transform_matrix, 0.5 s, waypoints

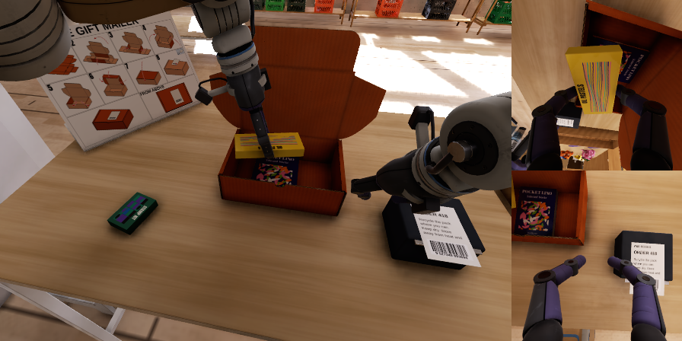R 400 -152 136, 50 -1 -87, -1 -100 1, 33, tips 0 -25 146, 0 25 146. L 496 49 151, 2 -30 -95, 97 24 -5, 53, tips 0 35 146, 0 -35 146. Base. Head 9 44. Camera 112 12 446, 71 11 -70, 15 -99 0
right matrix: 0.866 -0.008 0.500 0.400 -0.004 -1.000 -0.009 -0.152 0.500 0.005 -0.866 0.136; gripper: 0.033; thumb: 0.000 -0.025 0.146; index: 0.000 0.025 0.146
left matrix: -0.241 0.970 0.022 0.496 0.925 0.237 -0.297 0.049 -0.294 -0.051 -0.955 0.151; gripper: 0.053; thumb: 0.000 0.035 0.146; index: 0.000 -0.035 0.146
base: 0.000 0.000 0.000
head: 0.151 0.765

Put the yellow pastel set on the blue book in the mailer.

right matrix: 0.866 -0.007 0.500 0.401 -0.004 -1.000 -0.008 -0.152 0.500 0.005 -0.866 0.135; gripper: 0.034; thumb: 0.000 -0.026 0.146
left matrix: -0.446 0.882 0.155 0.550 0.834 0.472 -0.286 0.033 -0.325 0.002 -0.946 0.119; gripper: 0.038; thumb: 0.000 0.022 0.143; index: 0.000 -0.017 0.143
